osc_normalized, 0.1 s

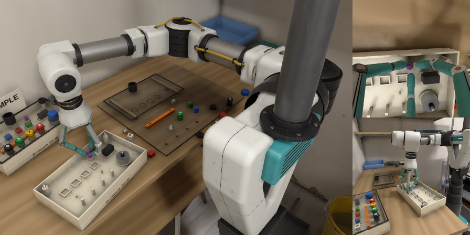R 499 107 58, 9 -11 -99, -33 -94 8, 19, tips 0 -16 199, 14 8 199, -14 8 199. Base. Camera -127 376 711, 54 -55 -64, -71 -70 0

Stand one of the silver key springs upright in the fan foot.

[0.027, -0.133, 0.042, -0.020, -0.019, -0.204, 0.78, 0.000, 0.000, 0.000, 0.000, 0.000, 0.000, 0.000, 0.000, 0.000, 0.000, 0.000, 0.000]
